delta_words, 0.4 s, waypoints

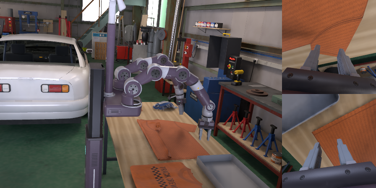R 460 703 1560, 0 100 0, -100 0 6, 41. L 386 703 2045, 21 98 -4, 29 -3 96, 45. Base. Camera 1654, 2 27 96, 100 -7 0

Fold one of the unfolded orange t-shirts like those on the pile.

R right 35 down 48 away 12 ccw 13 L right 77 down 48 away 22 tipnear 2 ccw 24 tipright 9 B500500500
